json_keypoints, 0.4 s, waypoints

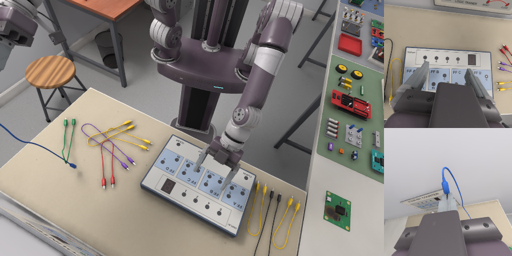R 613 -389 488, 89 -5 -45, -19 -94 -28, 3. L 570 88 164, 53 -23 -82, -39 -92 1, 90. Base. Camera 841 -3 806, -56 0 -83, -18 97 12
{"right": {"points": [505.9, -383.0, 541.4, 615.1, -377.9, 490.8, 610.9, -399.3, 484.5]}, "left": {"points": [506.2, 115.1, 261.5, 548.9, 37.1, 163.9, 591.3, 138.6, 163.3]}, "base": [0.0, 0.0, 0.000]}

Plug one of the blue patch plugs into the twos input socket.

{"right": {"points": [497.2, -397.7, 589.9, 612.1, -394.7, 553.9, 608.7, -413.2, 547.0]}, "left": {"points": [506.1, 115.2, 261.5, 548.9, 37.3, 163.9, 591.2, 138.8, 163.4]}, "base": [0.0, 0.2, 0.000]}
